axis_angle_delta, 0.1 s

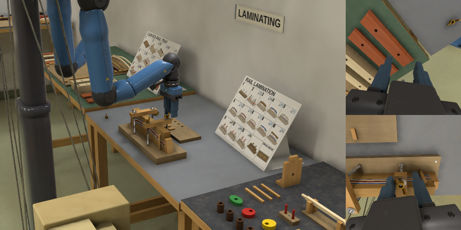R 414 -176 162, 0 0 -100, 16 -99 0, 36. L 336 432 197, 8 6 -99, -78 -62 -10, 44. Base. Camera -539 -1961 935, 44 82 -36, 88 -47 1

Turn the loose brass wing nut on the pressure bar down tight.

right position: 1.5 -1.5 0.0; rotation: 0.00 0.00 1.00 3.0; gripper: 3.6
left position: 0.0 0.0 0.0
base: 0.0 0.0 0.0
